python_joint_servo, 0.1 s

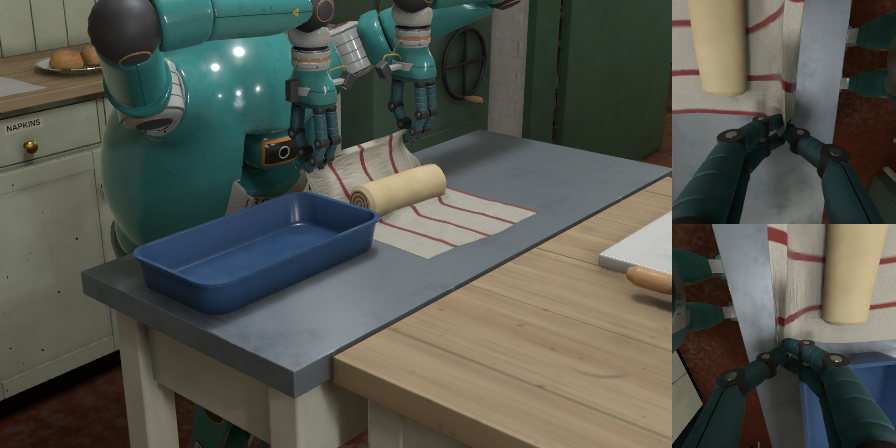R joints 148 71 -84 129 122 -86 91, 356 -114 84, -1 0 -100, 100 -6 -1, 0, tips 0 -6 147, 12 5 147, -12 5 147. L joints 141 68 -76 125 -61 91 -95, 372 105 88, -1 0 -100, -100 6 1, 0, tips 0 5 147, 12 -6 148, -12 -5 148. Torso joints 322. Base. Camera 1376 -1103 521, -65 67 -36, 72 70 -2
right.servo_j([2.575, 1.241, -1.468, 2.249, 2.126, -1.503, 1.587])
right.gripper.move(0.000)
right.move_thumb(0.000, -0.006, 0.147)
right.move_index(0.012, 0.005, 0.147)
right.move_middle(-0.012, 0.005, 0.147)
left.servo_j([2.455, 1.192, -1.329, 2.183, -1.059, 1.590, -1.658])
left.gripper.move(0.000)
left.move_thumb(0.000, 0.005, 0.147)
left.move_index(0.012, -0.006, 0.148)
left.move_middle(-0.012, -0.005, 0.148)
torso.move(0.322)
base.move(0.000, 0.000, 0.000)

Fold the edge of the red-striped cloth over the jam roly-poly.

right.servo_j([2.558, 1.224, -1.464, 2.111, 2.126, -1.570, 1.482])
right.move_thumb(0.000, 0.014, 0.136)
right.move_index(0.012, -0.010, 0.140)
right.move_middle(-0.012, -0.009, 0.140)
left.servo_j([2.445, 1.157, -1.322, 2.027, -1.065, 1.654, -1.762])
left.move_thumb(0.000, -0.015, 0.136)
left.move_index(0.012, 0.009, 0.141)
left.move_middle(-0.012, 0.011, 0.140)
